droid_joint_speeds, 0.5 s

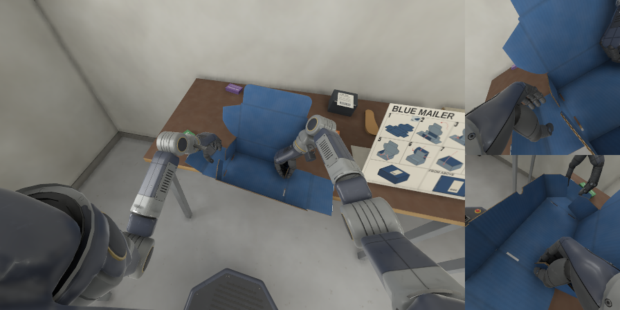R joints -1 57 -34 33 52 -88 -70, 550 -58 800, -17 -26 -95, -3 96 -26, 0, tips 20 38 123, 20 52 125, 4 47 123, -12 44 120, -27 49 109. L joints 53 20 -49 96 30 -66 -5, 530 230 849, 11 -19 -98, -99 9 -13, 46, tips 15 -16 124, 21 -77 125, 4 -77 125, -12 -78 122, -28 -80 109. Torso joints 583. Base. Camera 97 23 1438, 60 18 -78, 30 -96 0

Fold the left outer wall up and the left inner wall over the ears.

[0.00, 0.00, 0.00, 0.00, 0.00, 0.00, 0.00, 1.00, 0.000, 0.000, 0.000, 0.000, 0.000, 0.000, 0.000, 0.000, 0.000, 0.000, 0.000, 0.000, 0.000, 0.000, 0.000, -0.20, -0.10, -0.05, -0.12, -0.23, 0.25, 0.16, 0.52, 0.000, 0.000, 0.000, 0.000, 0.000, 0.000, 0.000, 0.000, 0.000, 0.000, 0.000, 0.000, 0.000, 0.000, 0.000, 0.000, 0.000, 0.000, 0.000]
